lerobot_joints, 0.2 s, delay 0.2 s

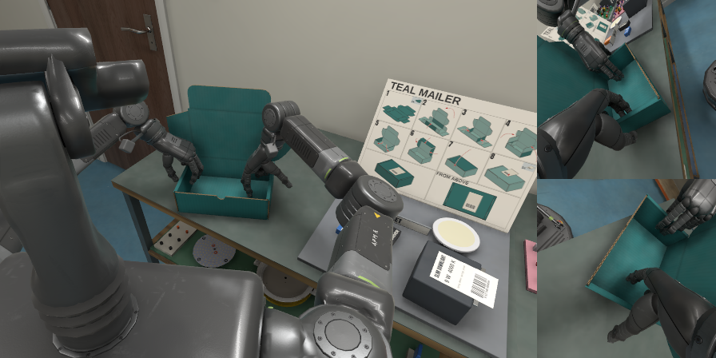R joints 85 20 -68 65 81 -90 -44, 583 -115 844, -3 -38 -92, 7 92 -38, 96, tips 15 -12 123, 24 105 124, 7 109 127, -10 40 66, -21 40 59. L joints 76 29 -54 70 92 -82 -54, 586 124 855, 3 0 -100, -6 100 0, 32, tips 15 -23 125, 24 -70 125, 6 -70 126, -9 -40 67, -21 -39 60. Torso joints 205. Base. Camera -83 -154 1441, 76 5 -65, 8 -100 3
{"right_j1.pos": 84.7, "right_j2.pos": 20.1, "right_j3.pos": -67.5, "right_j4.pos": 64.9, "right_j5.pos": 81.4, "right_j6.pos": -90.3, "right_j7.pos": -44.2, "right_grip.pos": 100, "right_thumb_x.pos": 15.3, "right_thumb_y.pos": -12.1, "right_thumb_z.pos": 122.8, "right_index_x.pos": 23.7, "right_index_y.pos": 105.5, "right_index_z.pos": 124.0, "right_middle_x.pos": 6.7, "right_middle_y.pos": 108.7, "right_middle_z.pos": 126.5, "right_ring_x.pos": -10.0, "right_ring_y.pos": 39.8, "right_ring_z.pos": 66.3, "right_little_x.pos": -21.3, "right_little_y.pos": 39.6, "right_little_z.pos": 59.2, "left_j1.pos": 75.9, "left_j2.pos": 28.7, "left_j3.pos": -54.0, "left_j4.pos": 70.0, "left_j5.pos": 91.7, "left_j6.pos": -82.1, "left_j7.pos": -53.6, "left_grip.pos": 33, "left_thumb_x.pos": 15.0, "left_thumb_y.pos": -23.2, "left_thumb_z.pos": 124.7, "left_index_x.pos": 24.2, "left_index_y.pos": -69.7, "left_index_z.pos": 124.8, "left_middle_x.pos": 6.2, "left_middle_y.pos": -70.1, "left_middle_z.pos": 125.6, "left_ring_x.pos": -9.2, "left_ring_y.pos": -40.1, "left_ring_z.pos": 66.8, "left_little_x.pos": -21.0, "left_little_y.pos": -39.4, "left_little_z.pos": 59.5, "t1.pos": 204.7, "forward.pos": 0.0, "left.pos": 0.0, "turn_left.pos": 0.0}

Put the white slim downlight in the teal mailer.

{"right_j1.pos": 83.4, "right_j2.pos": 33.5, "right_j3.pos": -57.1, "right_j4.pos": 75.7, "right_j5.pos": 90.0, "right_j6.pos": -88.6, "right_j7.pos": -39.6, "right_grip.pos": 100, "right_thumb_x.pos": 15.2, "right_thumb_y.pos": -12.5, "right_thumb_z.pos": 123.5, "right_index_x.pos": 23.6, "right_index_y.pos": 105.5, "right_index_z.pos": 124.0, "right_middle_x.pos": 6.0, "right_middle_y.pos": 106.0, "right_middle_z.pos": 124.9, "right_ring_x.pos": -10.0, "right_ring_y.pos": 40.0, "right_ring_z.pos": 66.2, "right_little_x.pos": -21.7, "right_little_y.pos": 39.5, "right_little_z.pos": 58.5, "left_j1.pos": 78.3, "left_j2.pos": 34.8, "left_j3.pos": -50.5, "left_j4.pos": 78.2, "left_j5.pos": 91.3, "left_j6.pos": -82.5, "left_j7.pos": -39.2, "left_grip.pos": 33, "left_thumb_x.pos": 15.0, "left_thumb_y.pos": -23.2, "left_thumb_z.pos": 124.8, "left_index_x.pos": 24.2, "left_index_y.pos": -70.1, "left_index_z.pos": 124.6, "left_middle_x.pos": 6.2, "left_middle_y.pos": -69.5, "left_middle_z.pos": 124.8, "left_ring_x.pos": -10.2, "left_ring_y.pos": -40.1, "left_ring_z.pos": 65.8, "left_little_x.pos": -21.0, "left_little_y.pos": -38.8, "left_little_z.pos": 59.5, "t1.pos": 205.7, "forward.pos": 0.1, "left.pos": -0.1, "turn_left.pos": 0.0}
